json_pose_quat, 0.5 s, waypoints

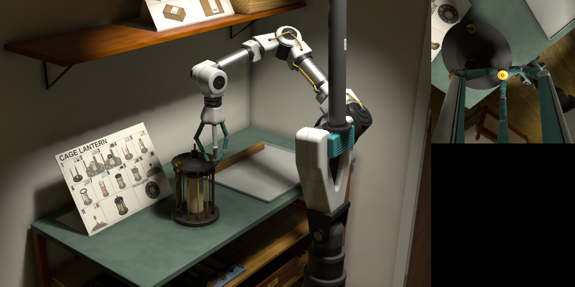R 428 62 233, 0 0 -100, -96 -27 0, 31, tips 0 -21 199, 20 11 200, -19 11 200. Base. Camera -777 1592 1108, 57 -73 -38, -79 -61 0
{"arm": {"position": [0.428, 0.062, 0.233], "rotation": [0.000, -0.796, 0.605, 0.000], "gripper": 0.031, "thumb": [0.000, -0.021, 0.199], "index": [0.020, 0.011, 0.200], "middle": [-0.019, 0.011, 0.200]}, "base": [0.000, 0.000, 0.000]}

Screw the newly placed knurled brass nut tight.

{"arm": {"position": [0.429, 0.062, 0.233], "rotation": [0.004, -1.000, -0.025, -0.001], "gripper": 0.032, "thumb": [0.000, -0.023, 0.199], "index": [0.019, 0.010, 0.200], "middle": [-0.020, 0.012, 0.200]}}
